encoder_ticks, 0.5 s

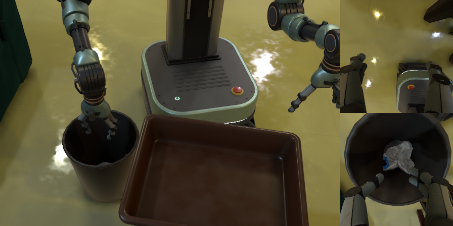R joints -24 37 101 35 -75 -62, 295 -416 297, 1 -1 -100, 36 93 -1, 55, tips 0 -36 145, 12 35 147, -12 36 147. L joints 6 0 109 0 -115 90, 433 237 440, 0 0 -100, 0 -100 0, 126, tips 0 75 145, 12 -74 147, -12 -74 147. Torso joints 333. Camera 1134 -388 1258, -67 16 -73, 21 98 3
1777,2473,3196,2441,1198,1341,55,0,-36,145,12,35,147,-12,36,147,2117,2047,3292,2047,737,3072,126,0,75,145,12,-74,147,-12,-74,147,333

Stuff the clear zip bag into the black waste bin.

1721,2665,3347,2584,1167,1488,55,0,-37,145,12,35,147,-12,36,147,2117,2047,3293,2046,737,3071,126,0,75,145,12,-74,147,-12,-74,147,333
